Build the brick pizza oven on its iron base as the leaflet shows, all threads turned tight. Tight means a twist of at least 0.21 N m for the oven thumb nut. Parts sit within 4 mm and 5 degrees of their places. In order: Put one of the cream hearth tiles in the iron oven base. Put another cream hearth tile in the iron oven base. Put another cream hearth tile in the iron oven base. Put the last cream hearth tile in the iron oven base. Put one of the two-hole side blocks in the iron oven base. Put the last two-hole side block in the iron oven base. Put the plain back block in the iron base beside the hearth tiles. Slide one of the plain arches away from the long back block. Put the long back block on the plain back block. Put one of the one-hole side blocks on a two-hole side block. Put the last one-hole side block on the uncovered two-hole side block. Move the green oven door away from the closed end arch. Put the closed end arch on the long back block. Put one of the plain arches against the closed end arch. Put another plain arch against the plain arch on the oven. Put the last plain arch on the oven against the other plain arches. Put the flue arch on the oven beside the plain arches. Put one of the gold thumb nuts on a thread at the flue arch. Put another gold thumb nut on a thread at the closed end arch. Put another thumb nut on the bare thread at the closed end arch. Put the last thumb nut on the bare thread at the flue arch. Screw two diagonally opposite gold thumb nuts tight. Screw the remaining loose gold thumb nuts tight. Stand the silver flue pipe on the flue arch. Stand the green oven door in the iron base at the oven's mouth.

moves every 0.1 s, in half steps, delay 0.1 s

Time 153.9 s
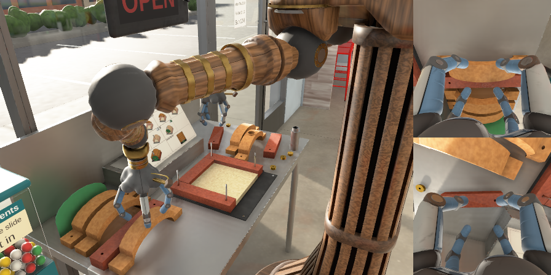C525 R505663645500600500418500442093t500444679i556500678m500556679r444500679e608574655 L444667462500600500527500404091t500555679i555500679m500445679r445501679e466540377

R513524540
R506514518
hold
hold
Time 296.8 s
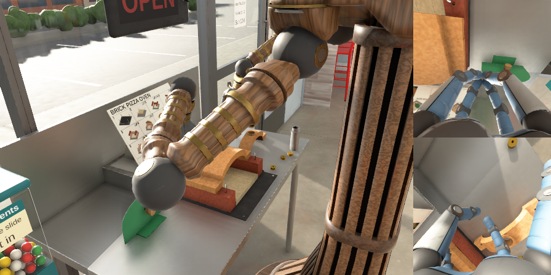C525 R524660640477597512586526456016t500482679i646500657m500518679r355500658e625539661 L469643496485599509542514410005t500512679i513500680m500488679r486500680e474591387

L492500479504464495500e512500483
L492498479504464495500e501480483
L492498477504464495500e507492483
L492500477504464495500e518514488
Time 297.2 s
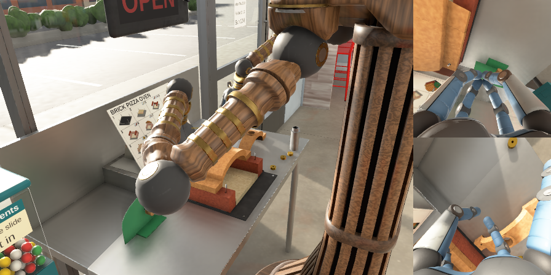C525 R524660640477597512586526456016t500482679i646500657m500518679r355500658e625538661 L467643492486599508563515424005t500512679i513500680m500488679r486500680e476590384

L492498477504466495500e522516490
L492498479504464495500e506488485
L492500479502464496500e498478484
L492500477502464496500e509498489
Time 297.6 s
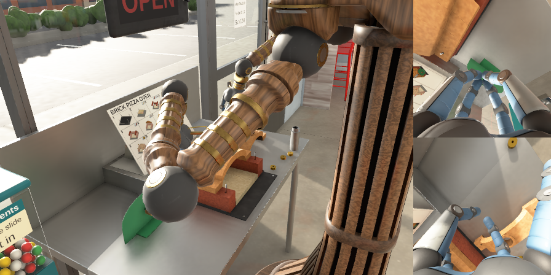C525 R524660640477597512586526456016t500482679i646500657m500518679r355500658e625539661 L465643487488599507584514448005t500512679i513500680m500488679r486500680e480589379

L492498477503464497500
L493498480503464497500e514508488
L493498480502464494500e498480484
L492498479502464494500e502484486
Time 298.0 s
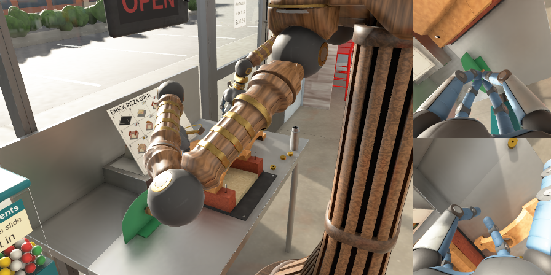C525 R524660640477597512586526456016t500482679i646500657m500518679r355500658e625539661 L463643483489599506595512471005t500512679i513500680m500488679r486500680e483591376

L492500477502464496500e514506488
L492500477502464496500e518518493
L492498477502464496500e509496489
L493498480503464497500e500476485
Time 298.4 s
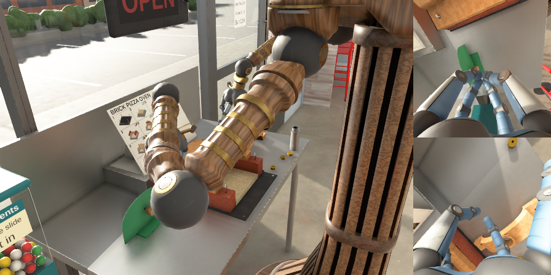C525 R524660640477597512586526456016t500482679i646500657m500518679r355500658e625539661 L461643478491599505600509498005t500512679i513500680m500488679r486500680e486591373

L493500480503464497500e506488487
L492500477502464496500
L493498480502468496500e508498492
L497498488501480498500e498488495
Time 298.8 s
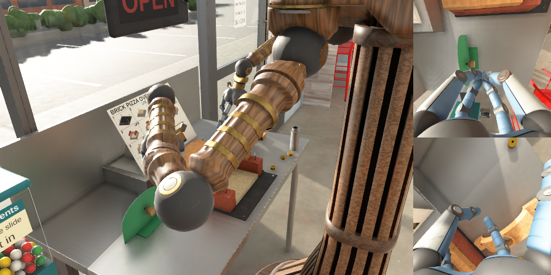C525 R524660640477597512586526456016t500482679i646500657m500518679r355500658e625539661 L459643474492600505596506527005t500512679i513500680m500488679r486500680e488589370

Le496492500
L501500498
hold
L501500498500498500500
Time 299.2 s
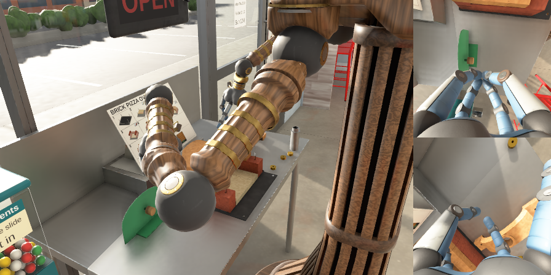C525 R524660640477597512586526456016t500482679i646500657m500518679r355500658e625539661 L459643472493600504593505535005t500512679i513500680m500488679r486500680e489587369

L499498491500484500500
L494498482501470498500e501490492
L492500477502464496500e496472483
L492500477502464496500e503486488
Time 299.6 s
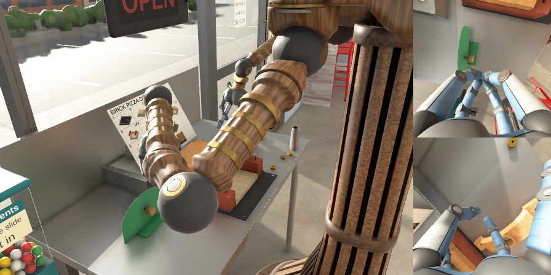C525 R524660640477597512586526456016t500482679i646500657m500518679r355500658e625539661 L458643470493600504589504546005t500512679i513500680m500488679r486500680e490587368

L492498477501464498500
L493498480501464498500e515512496
L493498480502464496500e500482489
L492498477502464496500e499474487
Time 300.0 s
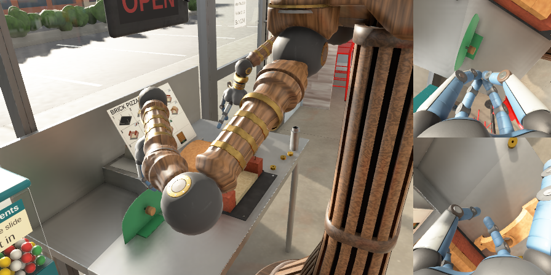C525 R524660640477597512586526456016t500482679i646500657m500518679r355500658e625539661 L456643465495600503570501572005t500512679i513500680m500488679r486500680e492585364

L491498476501464498500e506492492
L492500477501464498500e512510497
L492500477499464497500e513516499
L492498477499464497500e513516499
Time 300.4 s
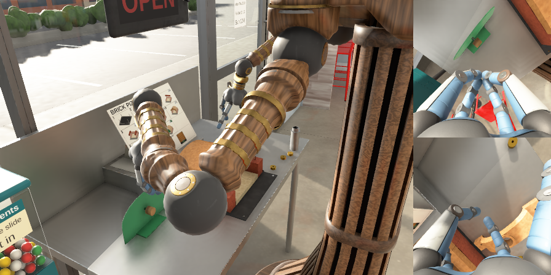C525 R524660640477597512586526456016t500482679i646500657m500518679r355500658e625539661 L454643461496600502550500586005t500512679i513500680m500488679r486500680e494584362

L491498476501462498500e513514499
L491500475501464498500
L491498475499464497500
L490498472499464497500
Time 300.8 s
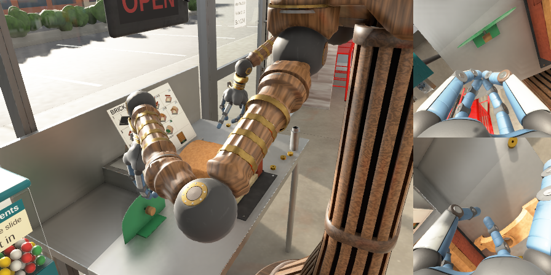C525 R524660640477597512586526456016t500482679i646500657m500518679r355500658e625539661 L451643456498600502524499597005t500512679i513500680m500488679r486500680e498588361

L489500469498464499500
L487500468498464499500e513508495
L485500463499464497500e513506495
L485502459499466497500e518506494
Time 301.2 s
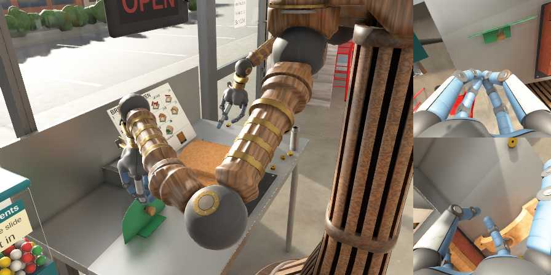C525 R524660640477597512586526456016t500482679i646500657m500518679r355500658e625539661 L449643449499600501495499600005t500512679i513500680m500488679r486500680e502591360

L484510461498474499500e520508493
L486516466499484502500e518506494
L493512480
L501504494500498500500
